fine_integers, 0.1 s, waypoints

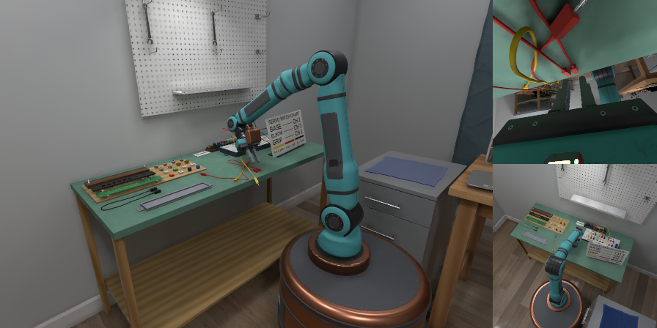R 496 69 797, -70 14 -70, -20 -98 0, 19. Base. Camera -418 1000 1252, 68 -65 -34, -70 -72 -2
49597,6852,79670,-28141,2827,11875,1874,0,0,0

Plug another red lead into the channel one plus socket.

49496,6812,79448,-28163,2840,11885,1874,100,3,1
